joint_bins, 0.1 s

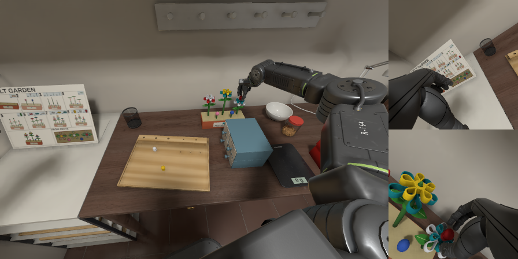R joints 100 58 -112 62 87 -45 24, 642 -492 181, 0 0 -100, 96 -27 0, 30, tips 12 18 105, 20 61 105, 5 60 105, -8 34 56, -18 33 50. L joints 156 77 -134 119 88 -74 40, 459 336 353, 0 0 -100, -100 0 0, 81, tips 13 10 103, 18 -89 104, 3 -90 105, -11 -90 102, -24 -88 86. Torso joints 671. Base. Head -21 46. Camera 129 -29 593, 65 -25 -72, -35 -93 0

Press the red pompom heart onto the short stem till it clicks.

128 128 128 128 128 128 128 96 128 128 128 128 128 128 128 128 128 128 128 128 128 128 128 128 128 128 128 128 128 128 255 128 128 128 128 128 128 128 128 128 128 128 128 128 128 128 128 128 128 128 128 128
